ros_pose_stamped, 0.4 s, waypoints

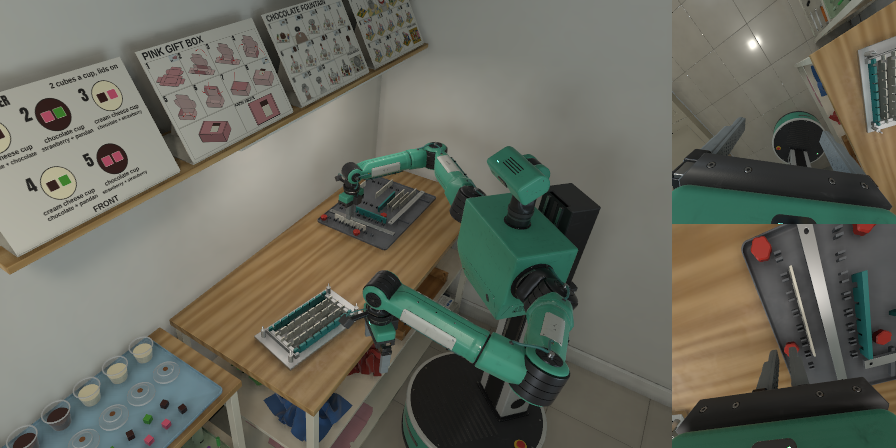R 396 -616 96, 0 2 -100, -84 -54 -1, 15. L 587 273 320, 0 0 -100, 0 -100 0, 110. Base. Camera 917 1061 1329, -21 -78 -59, -97 25 2
right_pose: {position: {x: 0.3955, y: -0.6165, z: 0.0964}, orientation: {x: -0.878, y: 0.479, z: 0.006, w: 0.006}}
right_gripper: {position: 0.0154}
left_pose: {position: {x: 0.5869, y: 0.2731, z: 0.3200}, orientation: {x: -1.000, y: 0.000, z: 0.001, w: 0.000}}
left_gripper: {position: 0.1100}
base: {forward: 0.0000, left: 0.0000, turn_left: 0.000}

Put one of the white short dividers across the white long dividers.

right_pose: {position: {x: 0.3689, y: -0.6556, z: 0.0710}, orientation: {x: -0.909, y: 0.417, z: 0.007, w: 0.002}}
left_pose: {position: {x: 0.5871, y: 0.2732, z: 0.3199}, orientation: {x: -1.000, y: 0.000, z: 0.001, w: 0.000}}
base: {forward: 0.0000, left: -0.0001, turn_left: 0.000}
